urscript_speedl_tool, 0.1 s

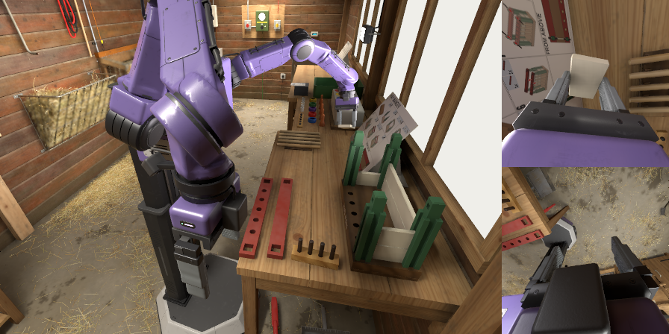R -56 310 254, 0 100 0, -34 0 -94, 94. L 446 496 1164, 9 96 -26, -84 21 50, 55. Base. Camera 638, -1 53 85, 100 2 0

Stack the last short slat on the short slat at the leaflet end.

speedl(in_tool([0.000, 0.000, 0.000, 0.00, 0.00, 0.00]), a=5) # right
rq_move(0) # right
speedl(in_tool([0.181, -0.152, -0.015, 0.59, 0.67, 0.56]), a=5) # left
rq_move(133) # left
set_base([0.000, 0.000, 0.00])
